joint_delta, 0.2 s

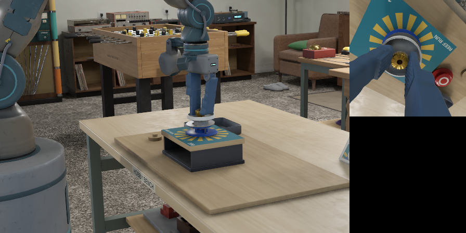R joints 0 24 111 0 46 -21, 525 -1 141, -1 0 -100, -35 94 1, 24. Torso joints 145. Camera -70 -1352 460, 36 91 -22, 93 -37 -4

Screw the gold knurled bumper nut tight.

R498506490497501800476
